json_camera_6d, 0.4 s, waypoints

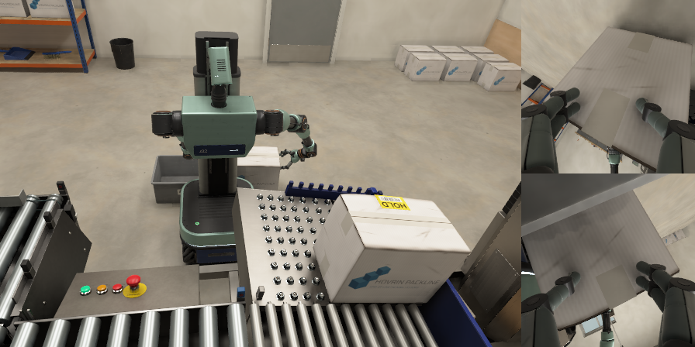R -238 -81 2282, 84 20 51, -8 -87 48, 79, tips 0 -49 145, 12 47 147, -12 48 146. L 136 -79 2319, -73 28 62, -6 88 -47, 79, tips 0 49 145, 12 -48 146, -12 -48 147. Camera 1613, 7 -78 -62
{"right": {"position": [-0.238, -0.081, 2.282], "rotation": [-0.543, 0.442, 0.714, -0.079, -0.873, 0.481], "gripper": 0.079, "thumb": [0.000, -0.049, 0.145], "index": [0.012, 0.047, 0.147], "middle": [-0.012, 0.048, 0.146]}, "left": {"position": [0.136, -0.079, 2.319], "rotation": [0.679, 0.382, 0.627, -0.063, 0.881, -0.468], "gripper": 0.079, "thumb": [0.000, 0.049, 0.145], "index": [0.012, -0.048, 0.146], "middle": [-0.012, -0.048, 0.147]}}

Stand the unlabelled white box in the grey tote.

{"right": {"position": [-0.214, -0.162, 2.218], "rotation": [-0.528, 0.441, 0.725, -0.075, -0.875, 0.478], "gripper": 0.078, "thumb": [0.000, -0.047, 0.147], "index": [0.012, 0.047, 0.146], "middle": [-0.012, 0.048, 0.147]}, "left": {"position": [0.127, -0.159, 2.256], "rotation": [0.656, 0.394, 0.644, -0.065, 0.880, -0.471], "gripper": 0.078, "thumb": [0.000, 0.048, 0.146], "index": [0.012, -0.047, 0.146], "middle": [-0.012, -0.046, 0.148]}}
